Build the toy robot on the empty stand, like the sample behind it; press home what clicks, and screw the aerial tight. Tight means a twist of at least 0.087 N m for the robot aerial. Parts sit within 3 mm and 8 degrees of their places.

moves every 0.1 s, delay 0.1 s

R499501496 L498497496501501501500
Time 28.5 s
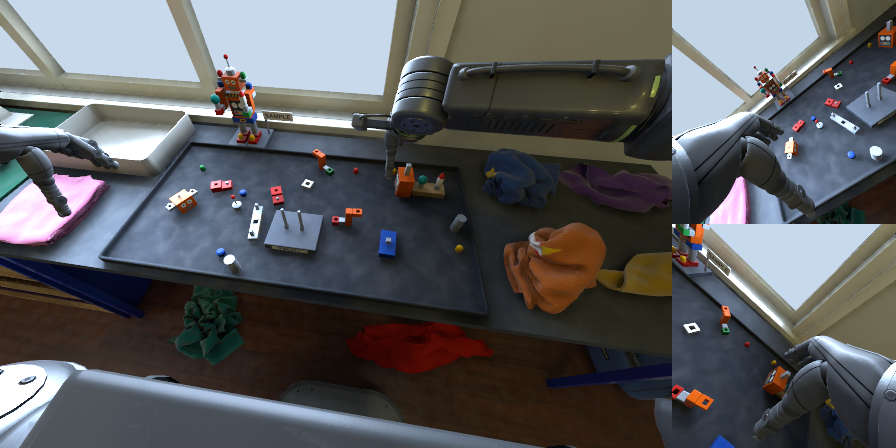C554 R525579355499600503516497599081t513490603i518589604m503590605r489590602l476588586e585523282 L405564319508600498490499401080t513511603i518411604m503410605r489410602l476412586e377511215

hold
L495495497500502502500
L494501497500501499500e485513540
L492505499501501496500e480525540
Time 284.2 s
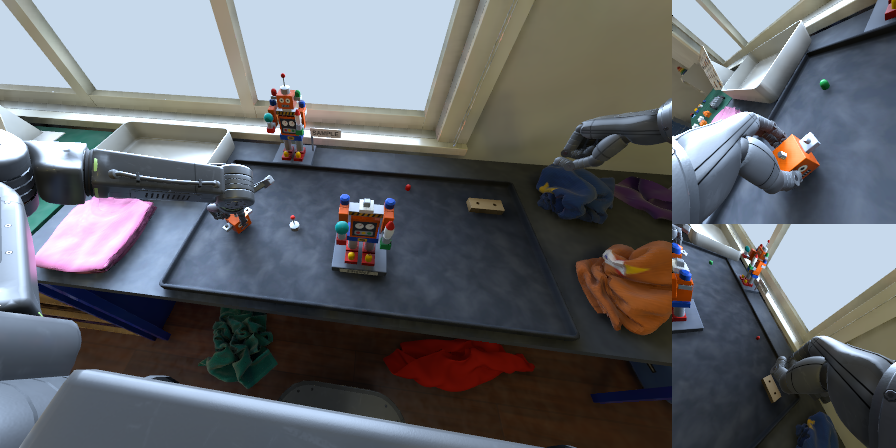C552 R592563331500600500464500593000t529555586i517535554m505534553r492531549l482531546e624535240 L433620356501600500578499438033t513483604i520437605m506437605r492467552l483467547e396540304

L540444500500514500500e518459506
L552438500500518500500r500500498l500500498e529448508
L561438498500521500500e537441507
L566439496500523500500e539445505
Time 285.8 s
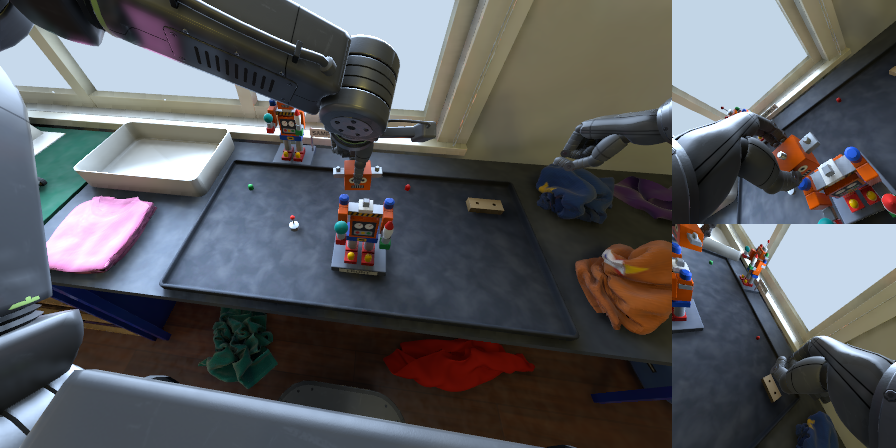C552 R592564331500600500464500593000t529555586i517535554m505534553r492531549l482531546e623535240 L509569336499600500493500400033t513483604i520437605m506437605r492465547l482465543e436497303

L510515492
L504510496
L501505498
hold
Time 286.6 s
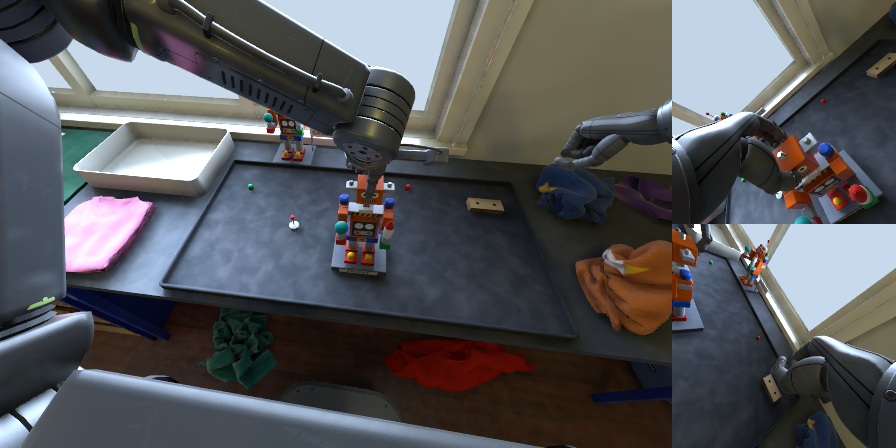C552 R592564331500600500464500593000t529555586i517535554m505534553r492531549l482531546e624535240 L512573334500600499490499401033t512482604i520437605m505437605r492464547l482465543e439499305

L498499499
hold
L497499499
hold
hold
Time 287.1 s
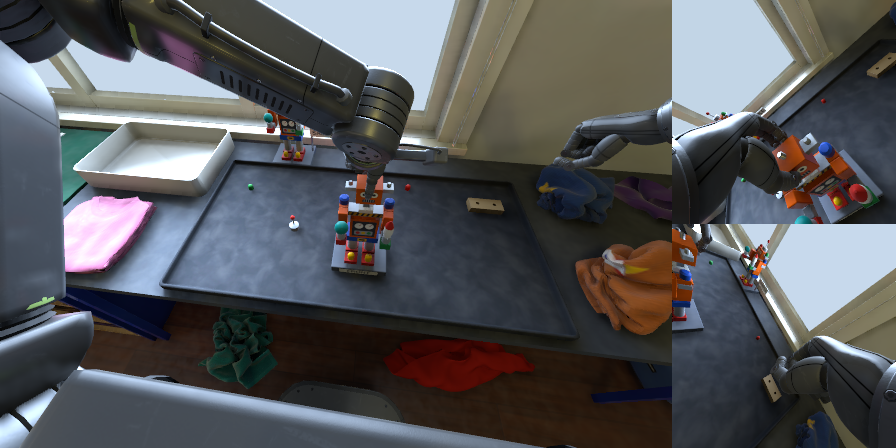C552 R592564331500600500464500593000t529555586i517535554m505534553r492531549l482531546e624535240 L511573334500600499490499401033t512482604i520437605m505437605r492464547l482465543e438499305

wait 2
L499500499501500501500
L499501499501499502500t502483496
L499503499501499503500
L499505499
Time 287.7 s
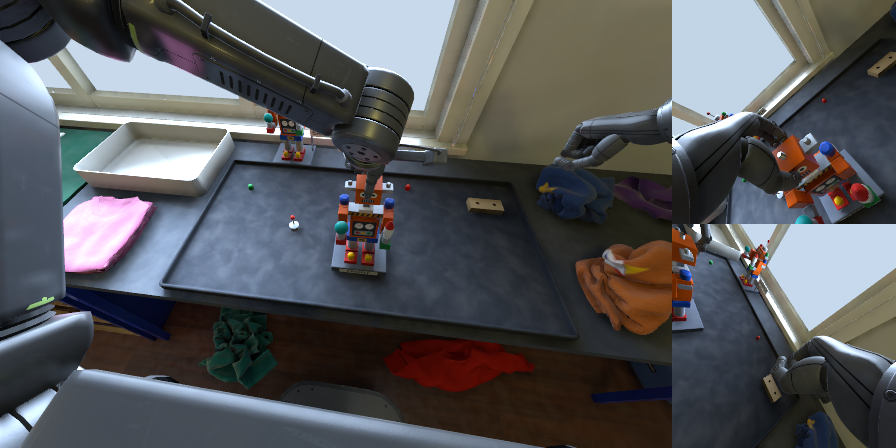C552 R592564331500600500464500593000t529555586i517535554m505534553r492531549l482531546e624535240 L511573334499600500490500401033t512483604i520437605m505437605r492464547l482465543e439499305

L499507499
L499508499
L499508499
L499507499
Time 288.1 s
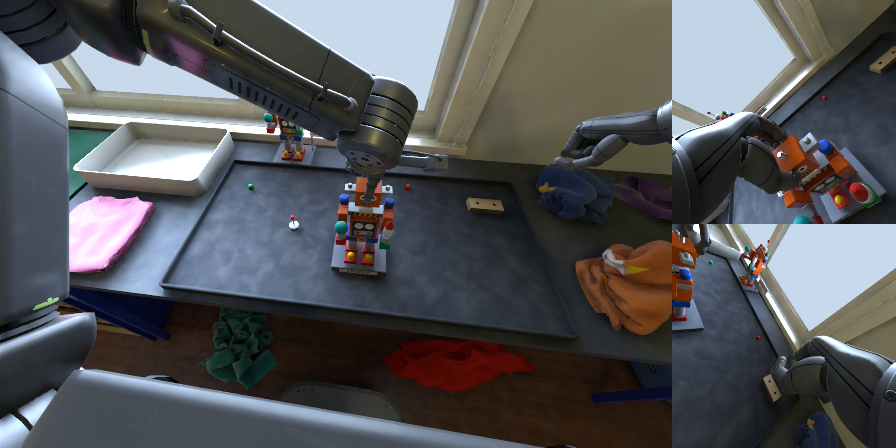C552 R592564331500600500464500593000t529555586i517535554m505534553r492531549l482531546e624535240 L511576334497600500490500400033t512483604i520437605m505437605r492464547l482465543e441499306

L499508499
L499509500
L499499500
hold
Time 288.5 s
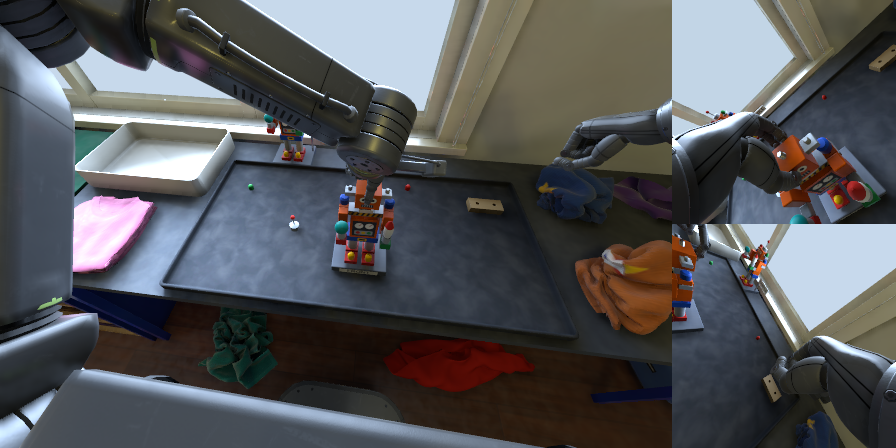C552 R592564331500600500464500593000t529555586i517535554m505534553r492531549l482531546e624535241 L512577334497600500490500400033t512483604i520437605m505437605r492464547l482465543e441500306

hold
hold
hold
hold
L499499499t503477494i499511498m500511497
